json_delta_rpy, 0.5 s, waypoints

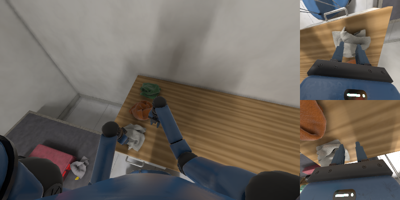R 454 -14 913, -11 7 -99, -41 -91 -2, 35. L 332 177 935, 12 -7 -99, 60 80 1, 38. Base. Head 3 54. Camera 103 4 1687, 58 3 -81, 5 -100 0

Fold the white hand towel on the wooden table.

{"right": {"position": {"x": 14.1, "y": 59.8, "z": -28.3}, "rotation": {"roll": 3.9, "pitch": 1.3, "yaw": 34.2}}, "left": {"position": {"x": -33.7, "y": -64.2, "z": -47.8}, "rotation": {"roll": 0.5, "pitch": -3.0, "yaw": 10.6}}, "base": {"forward": 0.0, "left": 0.2, "turn_left": 0.0}, "head": {"pan": -0.1, "tilt": 0.0}}
